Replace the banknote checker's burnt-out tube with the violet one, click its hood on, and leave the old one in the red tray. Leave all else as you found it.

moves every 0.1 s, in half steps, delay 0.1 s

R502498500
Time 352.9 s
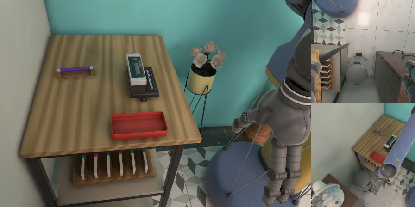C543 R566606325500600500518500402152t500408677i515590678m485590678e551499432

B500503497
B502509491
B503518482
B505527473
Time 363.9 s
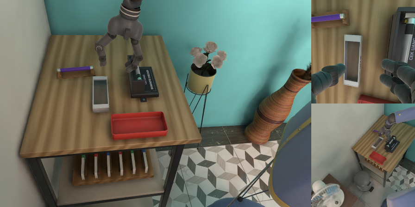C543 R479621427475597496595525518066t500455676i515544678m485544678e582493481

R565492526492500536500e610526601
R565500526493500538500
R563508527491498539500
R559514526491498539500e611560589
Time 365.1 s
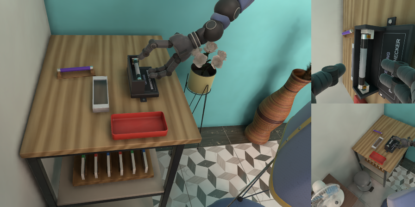C543 R506631441416552484551585509066t500455676i515544678m485544678e642537532

R500498497
hold
R497500497t500506500i500494500m500494500
R493500495t500512500i500488500m500488500
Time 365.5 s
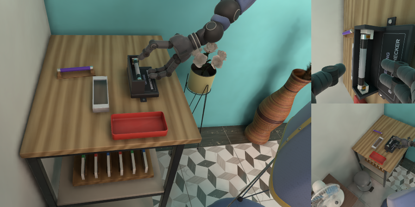C543 R506631441416552484551586509066t500455676i515544678m485544678e643539533

R486504493501502502500t500512500i500488500m500488500e494526505
R478508493t500511500i500488500m500488500e487540506
R475512492t500511500i500488500m500488500e481530503
R474512491t500511500i500488500m500488500e475518498
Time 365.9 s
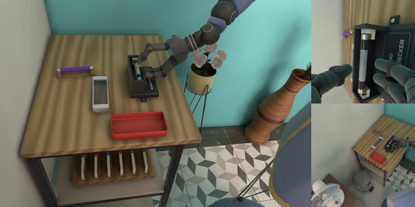C543 R502632440416551485550586509037t500470676i515529678m485529678e640543533

R477510491t500511500i500488500m500488500
R482506494t500508500i500493500m500493500
R489504496t500506498i500495498m500495498
Rt500513494i500489495m500489495
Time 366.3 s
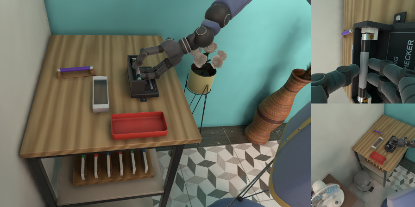C543 R497635439416551485551586509014t500482676i515518678m485518678e635545532

Rt500522489i500481492m500481492
R499498496t500525487i500479491m500479491
Ri500479491m500479491
R500496497
R500490497
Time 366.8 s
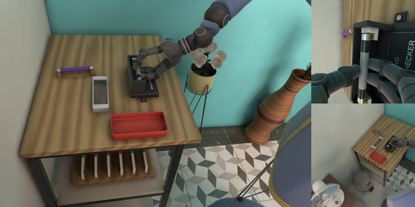C543 R497635439415551485550586509009t500485674i515516677m485516677e634546532

R500482497
R500468497
R502460490500498497500
R502452475501490492500e501444489
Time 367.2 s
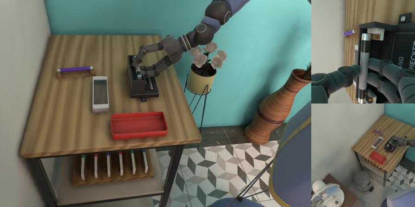C543 R497631439416551485550586509009t500485674i515516677m485516677e635543532

R500452457504478486500e489432481
R500462448507468481500e480432477
R500474442509462477500e468434472
R500482439511458472500
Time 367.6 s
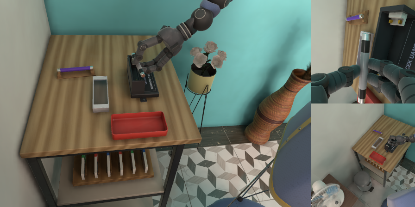C543 R497623430426561472557579522009t500485674i515516677m485516677e632530528

R501484436515454471500
R503486429518450472500
R501488425522448473500e412428431
R502494422526446475500e399424416
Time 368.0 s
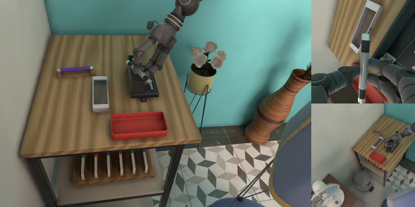C543 R498621415453578459558563551009t500485674i515516677m485516677e618515518

R500498421527446477500e392426403
R500502423528448481500e392446403
R503506426531450484500e395472408
R504508431531452487500
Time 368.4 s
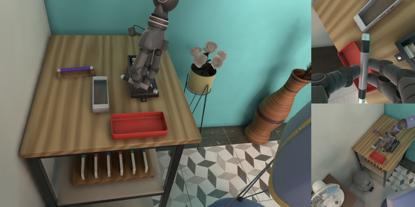C543 R499621399482591464540541582009t500485674i515516677m485516677e596500498

R502512432529454491500
R502518432530454492500
R505526435532454494500
R503536442531454500500
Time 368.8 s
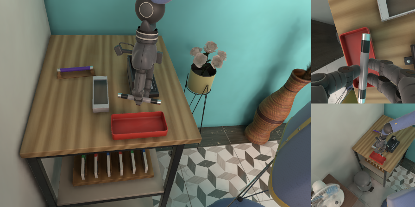C543 R500625386498598482509518598009t500485674i515516677m485516677e576491473

R504542452528458502500e441474374
R504538470520472501500e458490412
R504528486510486502500e475504458
R502514496e490508488
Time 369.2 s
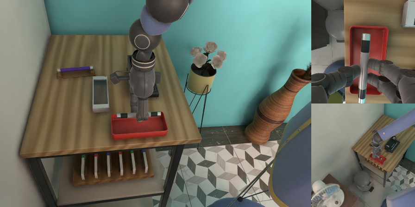C543 R501634378500600500483500599009t500485674i515516677m485516677e563485447

hold
hold
hold
hold
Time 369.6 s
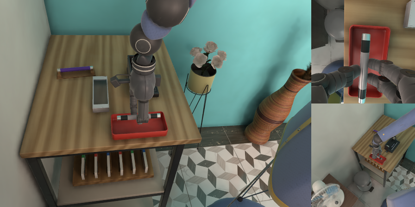C543 R501635378500600500482500598009t500485674i515516677m485516677e562486445

R500508494500498500500
R501520492500498497500
R501534492
R501542492
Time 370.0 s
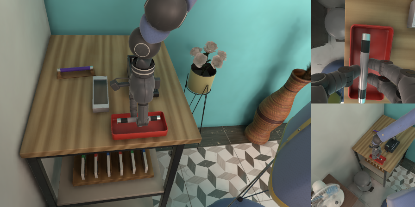C543 R501638377501600500482500598009t500485674i515516677m485516677e561487445

R500538494
R500526497
R502512499
R502502499
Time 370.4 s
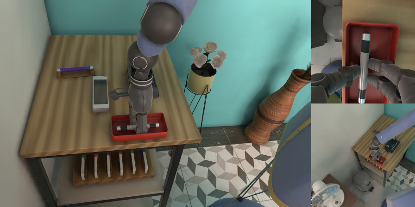C543 R501646376501600500482500598009t500485674i515516677m485516677e556493444

hold
hold
R500500497t500512495i500489496m500489496
Rt500501500i500499500m500499500
Rt500499500i500501500m500501500
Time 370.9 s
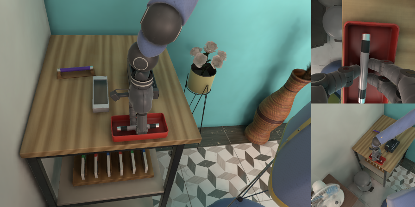C543 R501646376501600500482500598009t500485674i515517677m485516677e556493444

R502494499t500499500i500501500m500501500
R502486499t500500499
R497478500
R486466512
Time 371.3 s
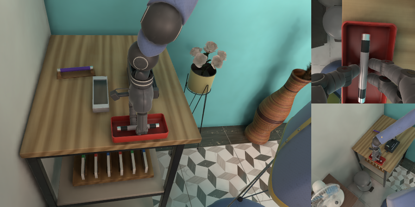C543 R501645376501600500482500598014t500482675i515518677m485518677e557493444

R472456529500498500500i500500499m500500499
R449456551e518480508
R431462570500496500500
R420470579t500501500
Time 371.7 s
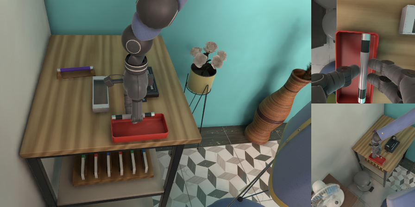C543 R495637383501600500481500598014t500482675i515519677m485519677e561488446

R419478583501496502500i500499500m500499500
R419482583t500502500
R420484582501498502500t500502499
R419488580501496502500
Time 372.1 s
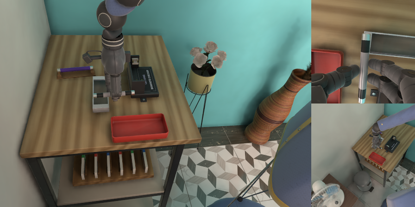C543 R477632402501600499478501598014t500483675i515519677m485519677e561489449

R417490582e474544509
R419492583501496502500e470548508
R419496583e467542492
R419498580503496503500m500498500e462542480
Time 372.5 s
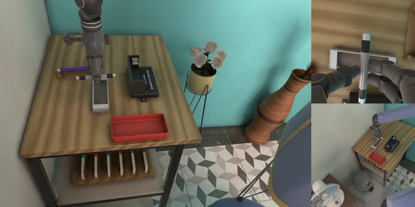C543 R458630420501600499475501597013t500483674i515519677m485519677e557496450

R420500579i500498500
R423502576501496502500
R429506571501496502500
R448510550
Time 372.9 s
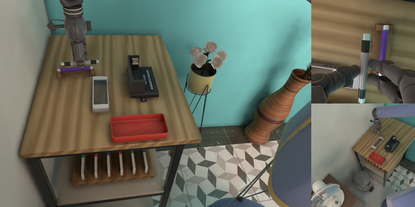C543 R441630439501600499473501596013t500483674i515519677m485518677e549505446

R470510526503498503500m500498499
R489506509i500498499
hold
Rm500499499
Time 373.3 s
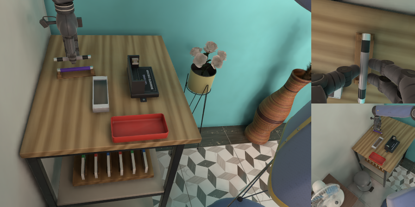C543 R433633447500600499471501596013t500483674i515518677m485518677e545511443

hold
hold
hold
R511494485t500502500i500497499m500498500
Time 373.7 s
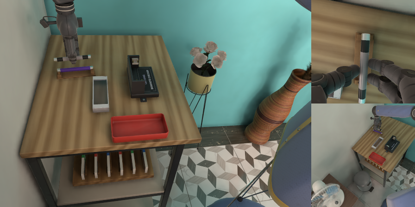C543 R433633447500600500471500596013t500483674i515518677m485518677e545511443

R525490471500502500500t500508497i500492497m500493498
R549488450t500515494i500488496m500488496
R568492431500502500500t500514494
R579494417502504499500t500514494i500488496m500489496
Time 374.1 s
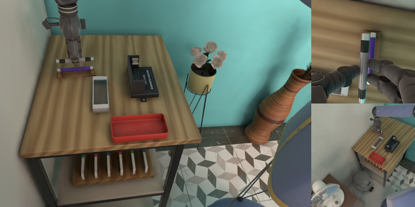C543 R438632441500600500472500596010t500484674i515517676m485517676e548506445

R583494413500504497500
R585496409
R586498410499502498500m500488496
R585498411499504498500
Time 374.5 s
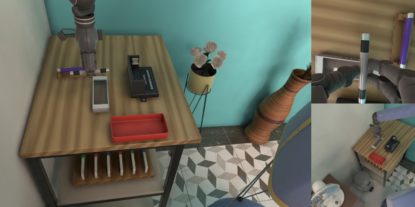C543 R456631423500600501474499597010t500484674i515516677m485517676e556497449

R585500411
R585502409497504497500
R585502409
R583502410500502497500
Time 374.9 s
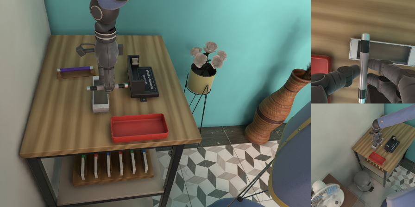C543 R475631403500600500477500597010t500484674i515516677m485516677e561491452

R585504411500504497500
R582508414
R573510422499502498500
R551512443499502498500e490504488
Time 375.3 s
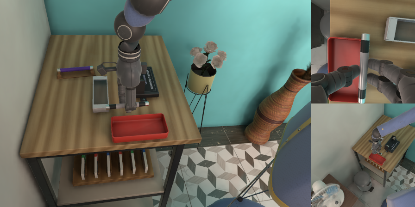C543 R493633385500600501479499598010t500484674i515516677m485516677e562489450

R531512465499502498500
R514506483
hold
hold
